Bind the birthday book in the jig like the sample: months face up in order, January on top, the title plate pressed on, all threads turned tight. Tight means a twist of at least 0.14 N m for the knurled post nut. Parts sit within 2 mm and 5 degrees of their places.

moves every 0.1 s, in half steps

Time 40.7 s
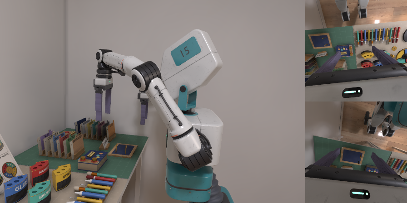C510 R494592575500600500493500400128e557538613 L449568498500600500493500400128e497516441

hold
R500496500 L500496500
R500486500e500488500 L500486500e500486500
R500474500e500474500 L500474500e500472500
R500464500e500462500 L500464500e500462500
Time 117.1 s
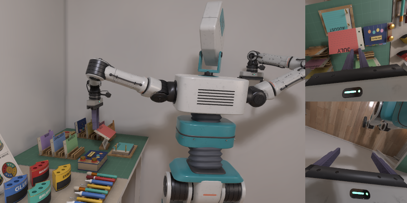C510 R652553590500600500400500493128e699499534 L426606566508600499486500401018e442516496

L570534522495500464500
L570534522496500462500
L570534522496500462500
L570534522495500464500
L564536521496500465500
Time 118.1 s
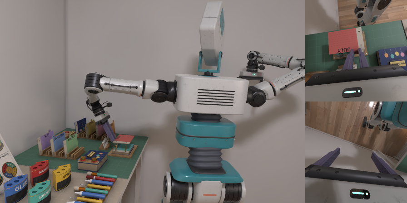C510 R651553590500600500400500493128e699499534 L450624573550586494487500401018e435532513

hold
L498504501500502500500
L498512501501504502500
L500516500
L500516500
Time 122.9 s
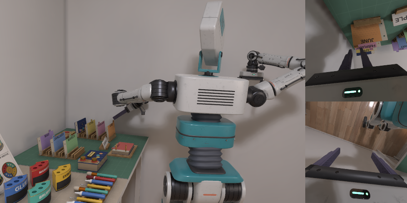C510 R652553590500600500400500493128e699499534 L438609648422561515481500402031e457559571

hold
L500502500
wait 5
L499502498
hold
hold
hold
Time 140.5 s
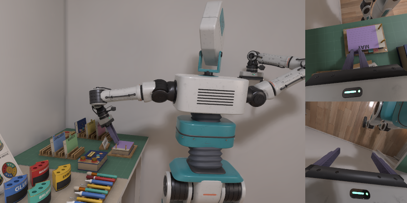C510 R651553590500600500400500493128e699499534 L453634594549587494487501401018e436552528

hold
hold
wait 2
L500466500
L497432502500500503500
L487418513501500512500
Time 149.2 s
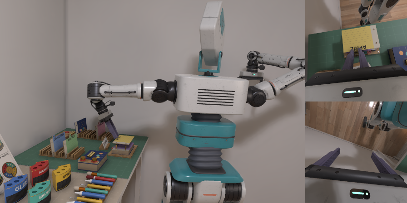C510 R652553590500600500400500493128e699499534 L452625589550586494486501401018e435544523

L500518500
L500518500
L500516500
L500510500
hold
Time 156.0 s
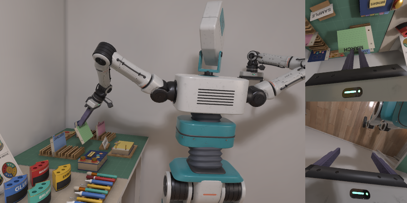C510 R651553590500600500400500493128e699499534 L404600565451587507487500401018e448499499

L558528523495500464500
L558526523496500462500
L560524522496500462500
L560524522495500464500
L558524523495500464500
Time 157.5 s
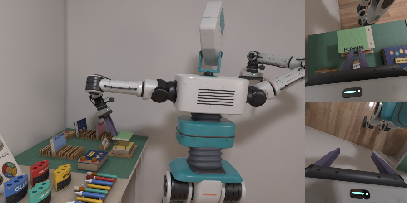C510 R652553590500600500400500493128e699499534 L450618583547588494486500401018e434536518

L507530502
L500510500500500500500
hold
hold
L498504501
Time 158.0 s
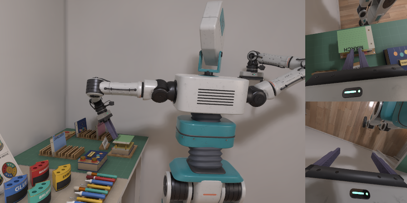C510 R652553590500600500400500493128e699499534 L451624583549587493486500401018e434539520

L498510501498500501500
L500514500
L500516500
L500516500
L500516500
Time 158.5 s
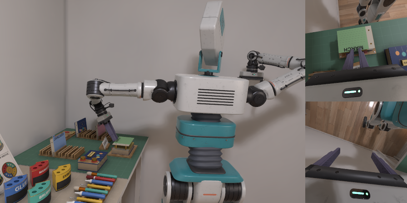C510 R652553590500600500400500493128e699499534 L451628584549587493486499401018e434541521

L500510500
hold
hold
L500514500
L500526500500500500513
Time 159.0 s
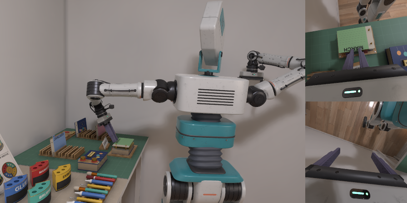C510 R652553590500600500400500493128e699499534 L451630584549587493486499401018e434542521

L500520500
L500506500
hold
hold
hold
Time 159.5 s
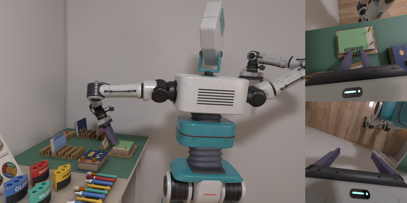C510 R652553590500600500400500493128e699499534 L451633584549587493486499401031e435544522

L495474506502500506500
L488452514503500513500
L479462526503500523500
L472482536504502532500
L467490543507502535500
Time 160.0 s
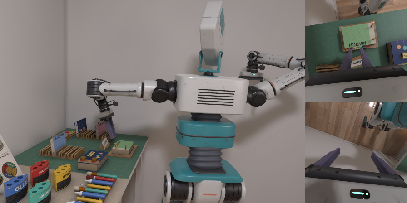C510 R652553590500600500400500493128e699499534 L446625590530595495485500401031e434541521

L466490544508502537500
L467490543506500538500
L467488543505500536500
L466486544505502536500
L464486542506502538500
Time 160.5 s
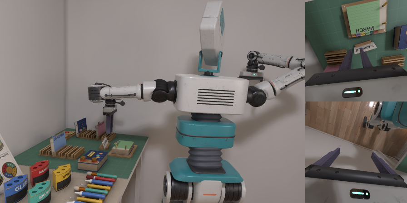C510 R651553590500600500400500493128e699499534 L437621602495600501484500401031e435546526

L464486542506502538500
L464486542506500538500
L467486543506500538500
L467484543506502538500
L467480543506502538500
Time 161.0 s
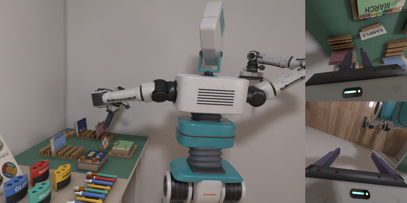C510 R652553590500600500400500493128e699499534 L428617614461592507483501401031e437554535

L467480543506502538500
L467480543506502538500
L467480543508502537500
L469480542508502537500
L470480540505500536500
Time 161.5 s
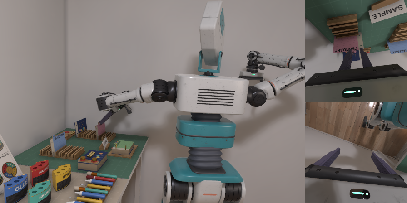C510 R652553590500600500400500493128e699499534 L419611626432572513482501402031e442561544

L476484534503500530500
L482486526504502522500
L490492513503502513500
hold
hold
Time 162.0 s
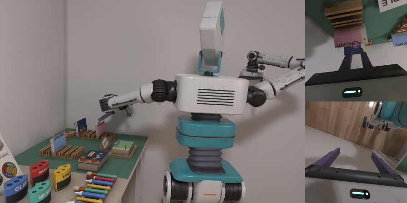C510 R652553590500600500400500493128e699499534 L415609631422561515481500402031e445564549

L500500500
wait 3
L494516502500498500500
L490530503
L494534502
L497528500
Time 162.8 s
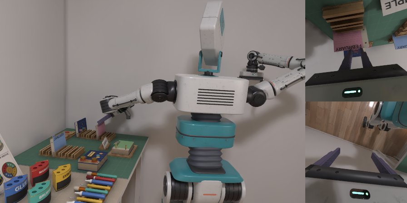C510 R651553590500600500400500493128e699499534 L414615631422561514482500402031e445566550

L497516500
L500504500
hold
L500500500500500500469
hold
hold
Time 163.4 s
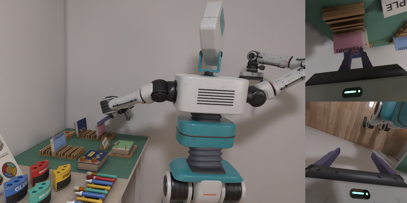C510 R652553590500600500400500493128e699499534 L414616631422561514482500402031e446567550

hold
hold
hold
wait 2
L496470501
L491440502e488472501
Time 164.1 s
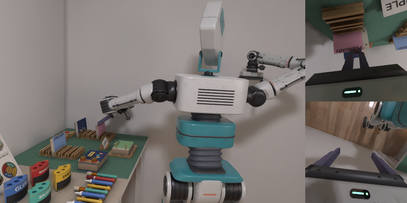C510 R651553590500600500400500493128e699499534 L413614631422561514482500402018e445566549

L490416500
L490410497500500497500
L502430483498498484500
L517462467496498472500
L528496458494500466500
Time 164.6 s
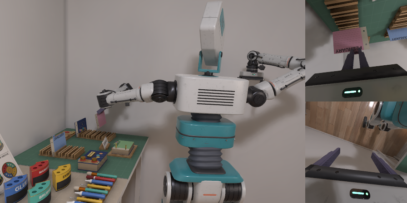C510 R652553590500600500400500493128e699499534 L413596629428568513482500402018e441557547

L532520453493500465500
L535528453493498465500
L535528453495498464500
L535528453494498462500
L535526453494498462500
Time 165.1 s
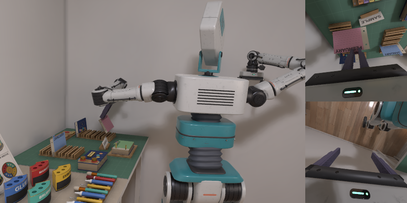C510 R652553590500600500400500493128e699499534 L423602614457590508483501401018e437552536

L536526452495498464500
L537524454495500464500
L537524454494500462500
L536522452494498462500
L538522451494498462500
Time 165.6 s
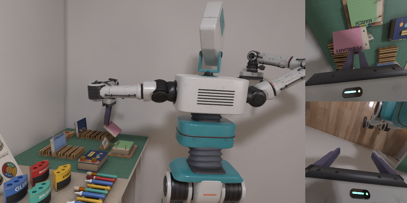C510 R651553590500600500400500493128e699499534 L433608601491600503485501401018e435543524

L539522452494500462500
L537520454495500464500
L536520452493498465500
L538518451492498463500
L537518454494500462500
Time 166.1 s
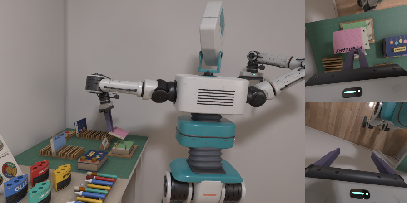C510 R652553590500600500400500493128e699499534 L442614589522598497486500401018e435533517

L536518455495500464500
L534522456494498466500
L524534469496498475500
L513544485497500487500
L506532495
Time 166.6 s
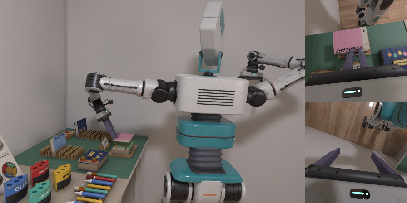C510 R652553590500600500400500493128e699499534 L451622578550586493487500401018e435533517

hold
hold
hold
L498504501
L498510501
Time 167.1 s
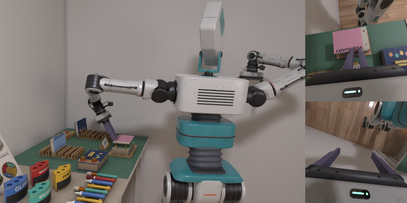C510 R652553590500600500400500493128e699499534 L451624578549587493487500401018e435534517

L500514500500502500500
L500516500
L500518500
L500516500
L500510500
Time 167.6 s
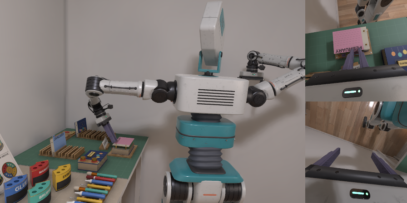C510 R651553590500600500400500493128e699499534 L451628579550587493486500401018e434537518

hold
hold
hold
L500510500
L500520500500500500513
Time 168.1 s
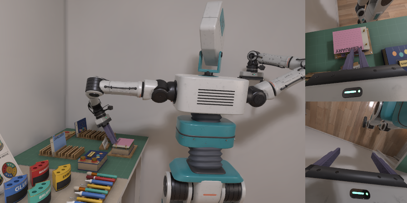C510 R652553590500600500400500493128e699499534 L451630578549587493486500401018e434537518

L500516500
L500506500
hold
hold
hold
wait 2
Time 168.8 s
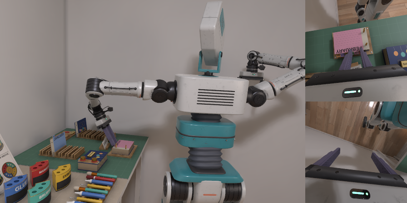C510 R651553590500600500400500493128e699499534 L451632578549587493486500401031e434538519

L489474496499500506500
L475452491503500513500
L455460484503500523500
L438482475504500532500e508448468
L429492474505500536500
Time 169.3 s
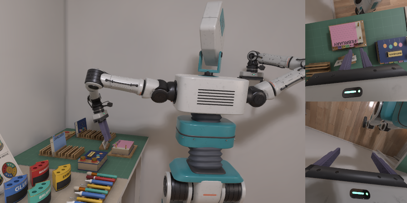C510 R652553590500600500400500493128e699499534 L439624574530595495486500401031e435527513

L426490473505500536500
L426490473505500536500
L426488473505500536500
L426488473504500538500
L426488473505500539500
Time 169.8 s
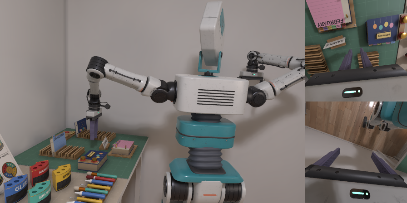C510 R652553590500600500400500493128e699499534 L421621568499600500486500401031e440514507

L426486473506500538500
L428484472505500536500
L426484473504498538500
L426484473504500538500
L429484474505500536500
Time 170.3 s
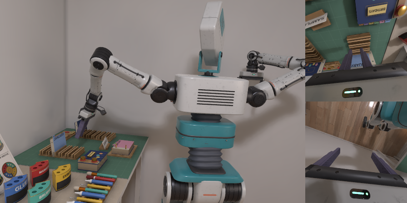C510 R652553590500600500400500493128e699499534 L398617559461592505486500401031e444504505

L429482474506500538500
L426480473505500539500
L428478475505500539500
L429480474506500538500
L431480475505500536500
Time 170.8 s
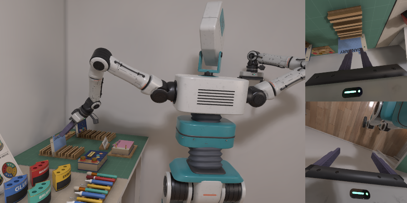C510 R652553590500600500400500493128e699499534 L379612552431572510486500401031e445505501

L441480479503500530500
L459486486503500523500
L478492491501500514500
hold
hold
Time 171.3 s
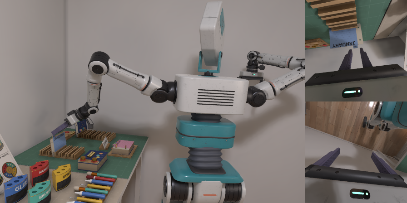C510 R652553590500600500400500493128e699499534 L371609549422561511486500401031e443509499

L500500500500500500500
hold
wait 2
L496514501
L490530503
L491534502
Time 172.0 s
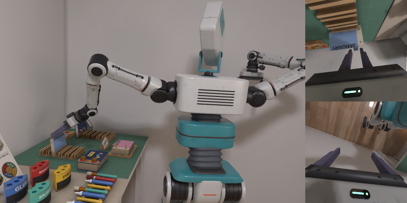C510 R652553590500600500400500493128e699499534 L370613549422561511486500401031e442512500

L494528499
L500516500
hold
hold
L500500500500500500469
hold
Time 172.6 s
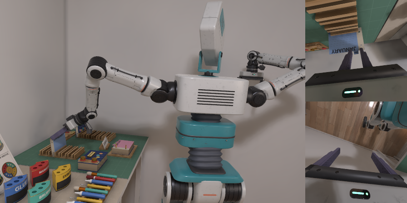C510 R652553590500600500400500493128e699499534 L370616549422561511486500401031e441514501

hold
hold
hold
hold
L496470501
L491440502
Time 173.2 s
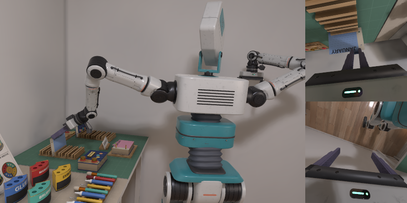C510 R651553590500600500400500493128e699499534 L369614550422561511486500401018e442513501

L490416500
L494410502499500496500
L517432509498500484500
L545464516496500472500
L564496521496500468500
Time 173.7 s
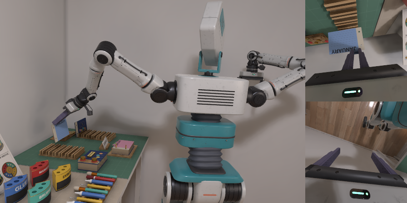C510 R652553590500600500400500493128e699499534 L373595551429570509486500401018e451496500

L571518524496500465500
L571530521496500462500
L573530520496500462500
L574528521496500462500
L576526520495500461500
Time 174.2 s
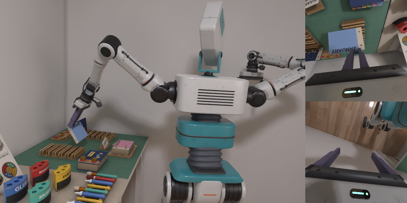C510 R652553590500600500400500493128e699499534 L393601557456590506486500401018e452491506

L577526522495500461500
L577526522496500462500
L577526522495500464500
L577524522495500464500
L576522520495500464500
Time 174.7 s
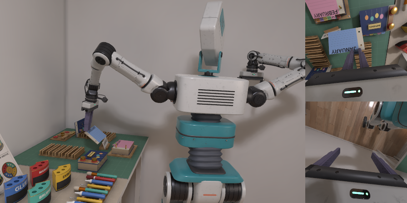C510 R652553590500600500400500493128e699499534 L414608563491600501486500401018e447499505

L574520521496500462500
L574520521496500462500e476540518
L576520520495500464500
L576520520495500464500
L574520521495498464500
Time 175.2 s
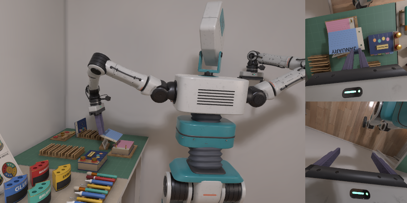C510 R652553590500600500400500493128e699499534 L435614569526597497486500401018e440511510

L573520520495498464500
L569522518496500465500
L547534515497500477500
L523546507499500488500
L508532501
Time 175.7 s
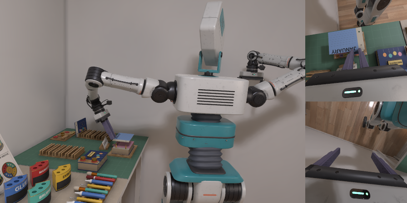C510 R652553590500600500400500493128e699499534 L450622573550587493487500401018e435526515

hold
hold
L498504501
L497512502498502501500
L498516501
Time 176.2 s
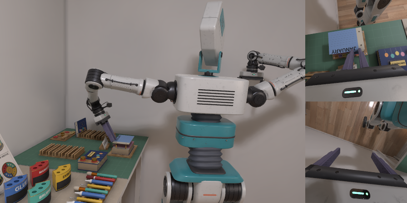C510 R652553590500600500400500493128e699499534 L450625573549587493486500401018e435528516

L500516500
L500516500501500502500
L500516500
L500510500
hold
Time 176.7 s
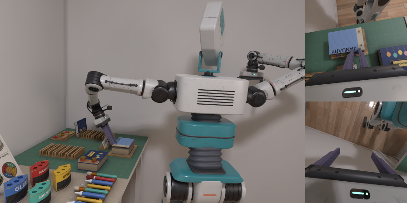C510 R651553590500600500400500493128e699499534 L450629573548587493486500401018e435531517

hold
hold
L500508500
L500516500500500500513
L500512500
L500504500
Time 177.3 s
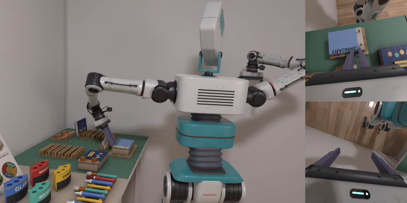C510 R651553590500600500400500493128e699499534 L450631573548587493486500401018e435532517

hold
hold
hold
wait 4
Le499508496
hold
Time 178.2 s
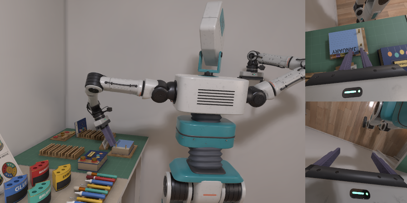C510 R652553590500600500400500493128e699499534 L450631573548587493486500401031e435533517

Le498512494
hold
hold
Le498510494
hold
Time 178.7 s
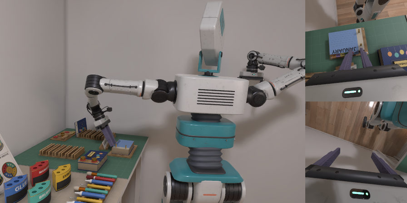C510 R652553590500600500400500493128e699499534 L450631573548587493486500401031e435535515

hold
Re501500502 Le499508496
hold
hold
hold
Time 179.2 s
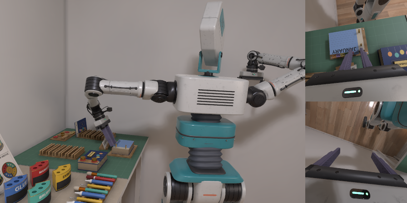C510 R652553590500600500400500493128e699499534 L450631573548587493486500401031e435536514

hold
L495470506501500504500
L487446515502500509485
L472460532503500520500
L457484546504500532500
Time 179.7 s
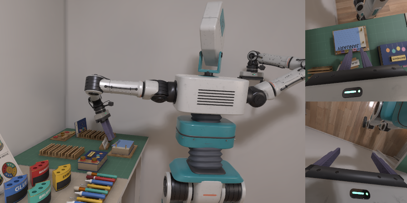C510 R652553590500600500400500493128e699499534 L445623578538592495486500401031e435535513

L452496552505502536500
L451496555506502538500
L451496555508500537500
L450494553508500537500
L449494555506500538500
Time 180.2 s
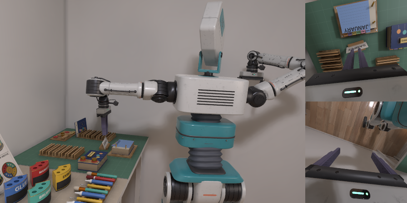C510 R652553590500600500400500493128e699499534 L432622593504600500485501401016e434538519

L450494553506502538500
L450492553506502538500
L450490553506500538500
L450490553508500540500e502512539
L450490553508502540500
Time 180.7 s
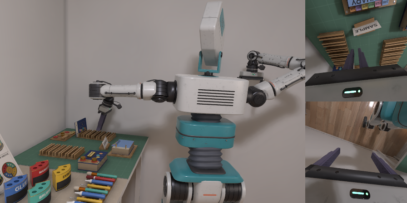C510 R651553590500600500400500493128e699499534 L418619608468594506484501401016e435544529

L450488553506502538500
L451490551505500536500
L450488553506500538500
L452486552506502538500
L453486551506502538500
